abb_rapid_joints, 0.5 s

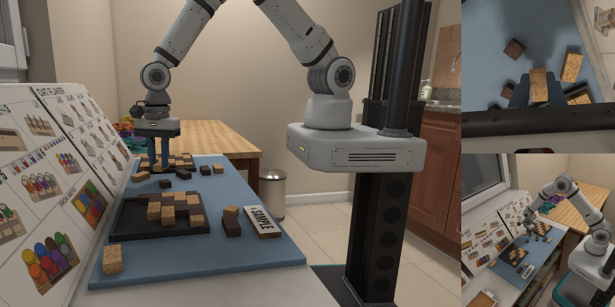R joints -17 42 103 0 35 -57, 574 157 66, 0 0 -100, 96 -28 0, 24. Torso joints 488. Camera 432 945 278, -6 -97 -23, -100 6 1
MoveAbsJ [-17.0,41.8,103.4,0.1,34.5,-56.9], vmax, fine, tool0;
g_MoveTo 24.3;
Set_torso [488.2];

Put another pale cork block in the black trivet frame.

MoveAbsJ [-26.4,45.6,91.9,-0.1,42.4,-59.7], vmax, fine, tool0;
g_MoveTo 0.3;
